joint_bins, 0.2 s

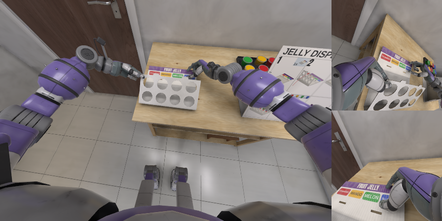R joints 69 41 -63 82 61 -24 54, 603 -96 34, 6 69 -72, 100 -8 0, 24, tips 16 20 124, 15 74 125, 6 43 74, -10 40 65. L joints 57 43 -34 82 99 -68 53, 510 138 94, -32 -92 -24, -71 7 70, 0, tips 17 -42 124, 17 -52 125, 6 -45 63, -10 -43 56. Torso joints 442. Base. Head 3 65. Camera 144 4 503, 43 3 -90, 6 -100 0

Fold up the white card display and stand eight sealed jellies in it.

140 138 127 151 116 113 137 69 128 128 128 128 128 128 128 128 128 128 128 128 142 111 121 90 126 119 116 0 128 128 128 128 128 128 128 128 128 128 128 128 129 128 128 128 128 128
